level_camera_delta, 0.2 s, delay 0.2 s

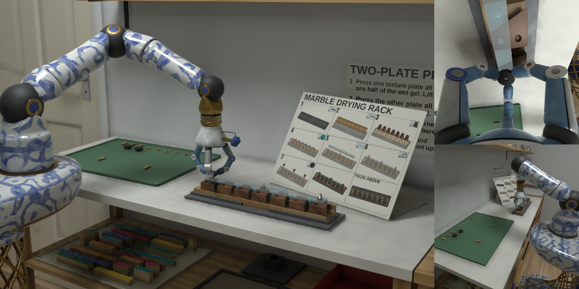R -21 534 1659, 0 100 0, -95 0 -32, 28, tips 0 -22 132, 21 6 131, -17 13 131. Base. Camera 597, 0 26 97, 100 1 0

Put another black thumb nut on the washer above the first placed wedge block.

R500475500500500500510t500496500i502506501m494501501 B500500500
